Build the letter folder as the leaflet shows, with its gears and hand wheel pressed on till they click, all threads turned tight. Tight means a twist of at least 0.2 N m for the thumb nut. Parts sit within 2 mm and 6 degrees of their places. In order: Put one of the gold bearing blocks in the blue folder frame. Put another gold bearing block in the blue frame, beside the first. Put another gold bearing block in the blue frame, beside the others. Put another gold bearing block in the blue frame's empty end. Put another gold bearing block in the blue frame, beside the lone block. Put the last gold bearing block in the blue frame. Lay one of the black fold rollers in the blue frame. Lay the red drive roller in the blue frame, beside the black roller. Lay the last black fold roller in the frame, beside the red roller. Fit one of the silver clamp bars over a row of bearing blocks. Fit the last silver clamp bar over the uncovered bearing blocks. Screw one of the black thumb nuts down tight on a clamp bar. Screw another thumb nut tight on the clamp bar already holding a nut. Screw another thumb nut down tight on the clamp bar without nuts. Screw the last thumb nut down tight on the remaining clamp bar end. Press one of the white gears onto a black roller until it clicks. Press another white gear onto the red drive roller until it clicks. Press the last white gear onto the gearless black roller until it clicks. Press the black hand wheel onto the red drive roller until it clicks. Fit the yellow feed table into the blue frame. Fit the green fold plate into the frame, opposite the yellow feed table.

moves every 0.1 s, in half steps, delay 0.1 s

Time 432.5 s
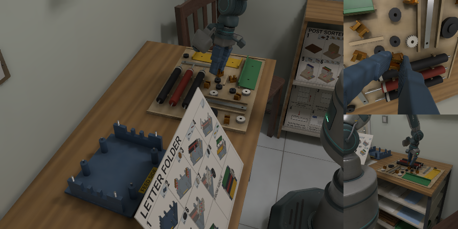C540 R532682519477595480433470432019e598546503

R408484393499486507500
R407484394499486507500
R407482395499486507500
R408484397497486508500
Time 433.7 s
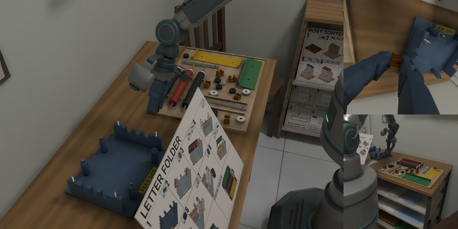C540 R473674453472592471461462416019e573565467

R440512434497490507500
R462524458
R482524483498498504500
R495512496
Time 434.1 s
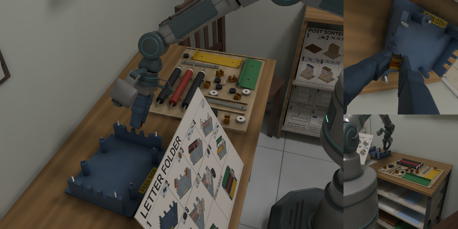C540 R465677443472591469466460415019e569574463

R501500502
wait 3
R503496501
R504496502
R505494504
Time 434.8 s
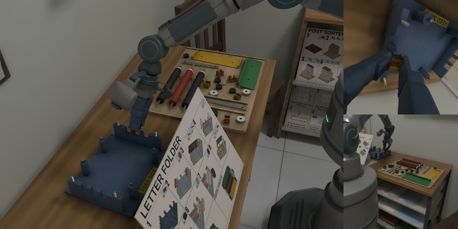C540 R464678443471590468466459415019e568576462

hold
hold
hold
R504500502507500496500
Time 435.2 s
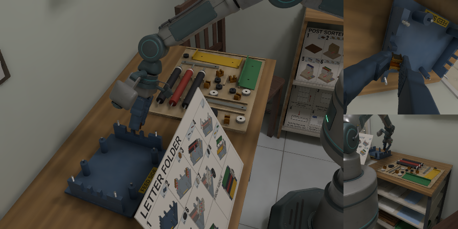C540 R464678443471590468466459415019e568576463

R503500505515502491500
R503500505517502490500
R503500505514502492500
R505502504509500495500
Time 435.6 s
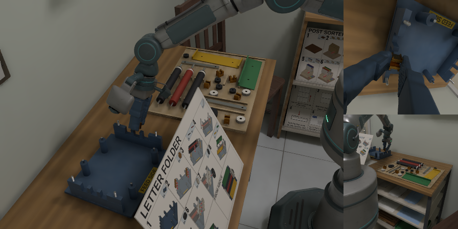C540 R464679444477595478463470412019e567578460

R504502503
R503502501
R503504501
R503504501
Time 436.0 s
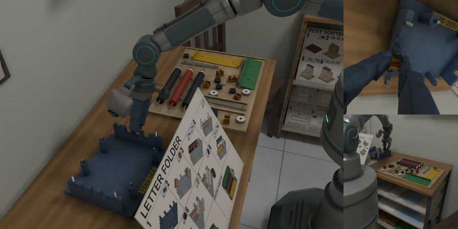C540 R464680444478595479463472411019e566580459

R504502498
R504500495
R505502493
R505502493501500497500
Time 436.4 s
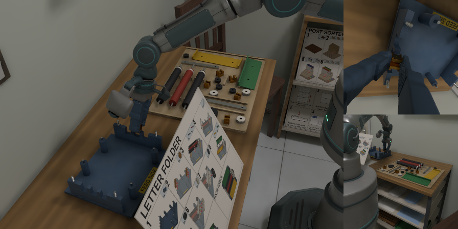C540 R465681444478595480463472411019e566580459

R503502494500500496500
R502504495502500487500
R500506496504500482500
R498512496507500478500
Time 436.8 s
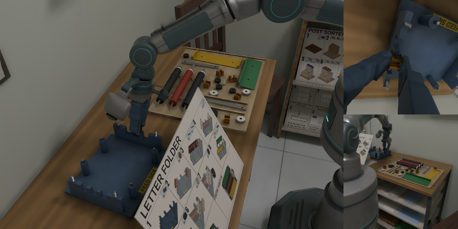C540 R465681443484597482462477411019e565583458

R496516497506500481500
R499518498503502487500
hold
R502516499496500500500
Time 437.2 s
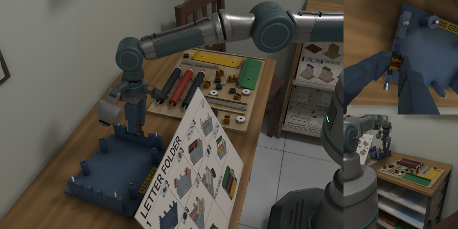C540 R464681443496599487458487410019e561604456

hold
hold
R501504497
R499494498
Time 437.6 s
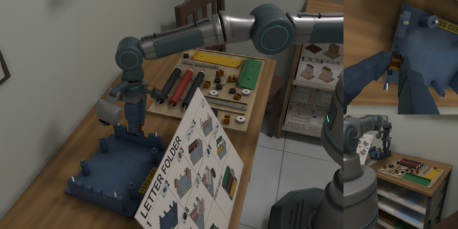C540 R464681443496599487459486410019e561605457

R500488500496498509500
R502482504494498519500
R505480506490498525500
R510484506490500525500
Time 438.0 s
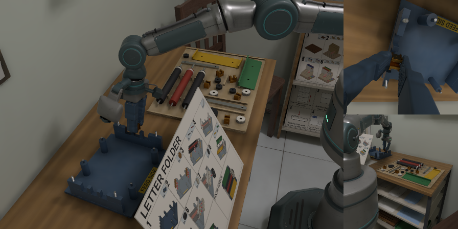C540 R464680443489598483461480410019e563594457

R508486507492500520500
R506490503497500511500
hold
hold
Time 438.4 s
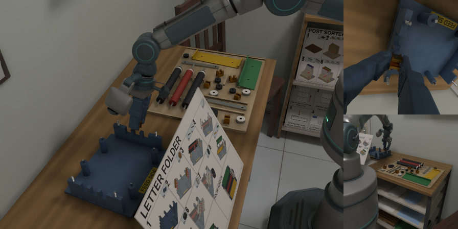C540 R464679444478595479463472411019e567579460

hold
hold
hold
R505500502498502501500
R505504502499502503500
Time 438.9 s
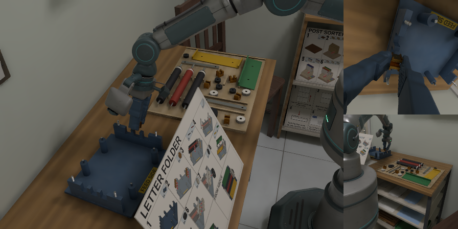C540 R464679444478595479463472412019e567579460

R504508503
R503506501
R504506500
R504502498
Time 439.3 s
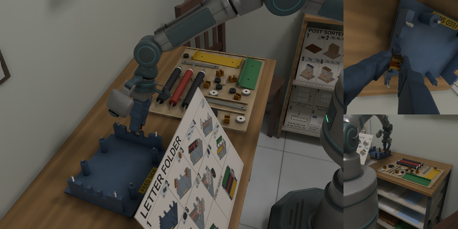C540 R464681444477595479463471412019e567579460

R504500495
R505500493
R505502493501500497500
R505500493502500495500
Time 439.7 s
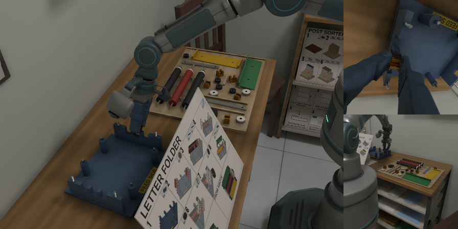C540 R465681444477595480463472412019e567579459

R503502494502500487500
R502506495504500482500
R500510496507500478500
R499514498507502478500
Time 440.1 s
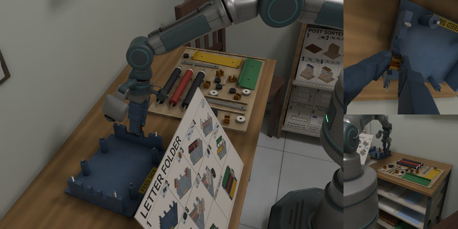C540 R465682443489598484460481410019e563591457

hold
R502504499498500496500
hold
hold
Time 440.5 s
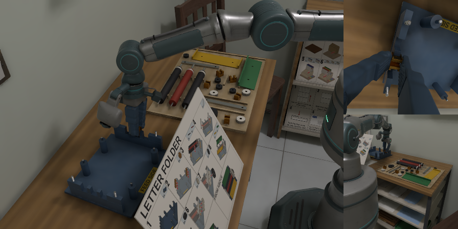C540 R465684443495599486459485410019e561602457

hold
R502502499
R502510499
R502516499
R503516501
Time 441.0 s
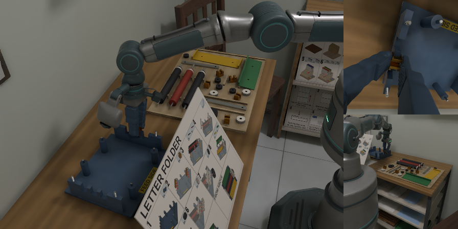C540 R465685443495599486459485410019e561604457

hold
hold
hold
R503498501500500500510
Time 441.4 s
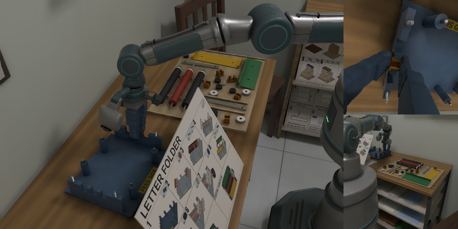C540 R465687443495599486459485410019e561605457

R503498501500500500508
hold
hold
R507492501
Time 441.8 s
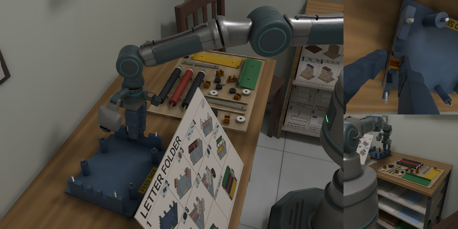C540 R464688443495599486459485410027e561606457

R506488499
R504472498
R504452498
R504450500
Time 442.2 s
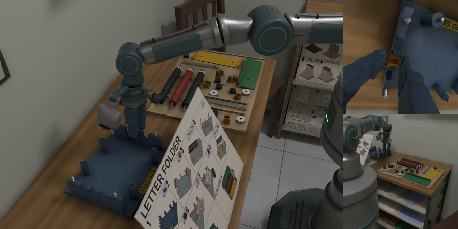C540 R463683443495599486458485410027e561604457

R509470500
hold
R507498501
hold
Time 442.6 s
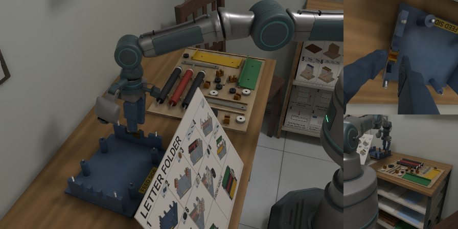C540 R464680443495599486459485410027e561602457

R508492503501502502497
R518480509500510500500
R531466518501524497500
R556474533502544495500
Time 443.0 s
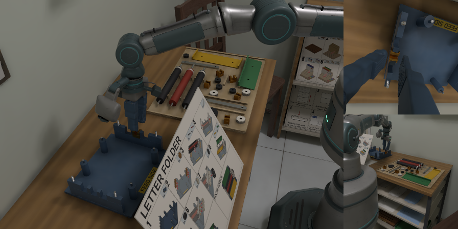C540 R465678444495599486454485412025e562597457

R576492545505562492500
R597508553506572491500
R611516556505576490500
R624518552505574491500
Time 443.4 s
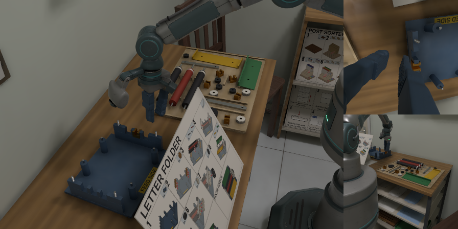C540 R480677453495599491421491440024e569574460

R628516549505566492500
R631512542505558494500
R630512540504554493500
R631512537503550495500
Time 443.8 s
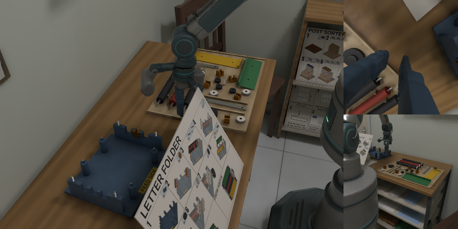C540 R509682463496600496401496486024e581552464

R630514536505548495500
R619518532504542494500
R599524525504536494500
R568530519504526496500
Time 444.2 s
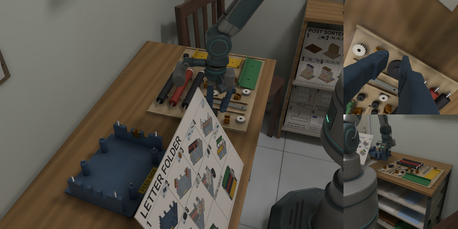C540 R530685469498600499401498514024e588545466

R540534512502514498500
R519526504502506498500
R509512502
hold
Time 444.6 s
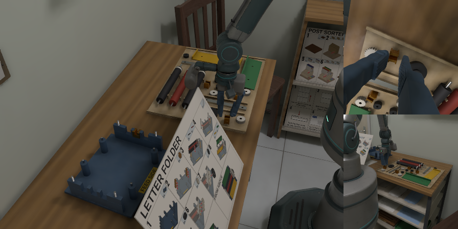C540 R537691471500600500403500524024e587545467

hold
R506498501500498500500
R511502502
R511514502
R506528501
